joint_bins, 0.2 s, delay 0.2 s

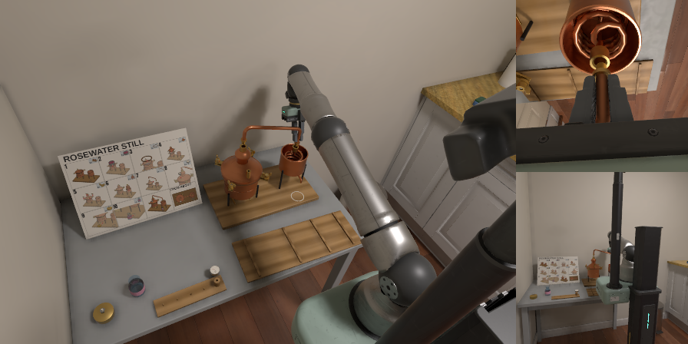R joints -3 68 -38 38 30 100 162, 672 -102 260, -35 3 -94, -4 -100 -1, 12. Torso joints 577. Base. Camera -132 495 1038, 62 -35 -70, -41 -91 9

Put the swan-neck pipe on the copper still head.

127 129 128 130 128 125 128 0 128 128 128 128
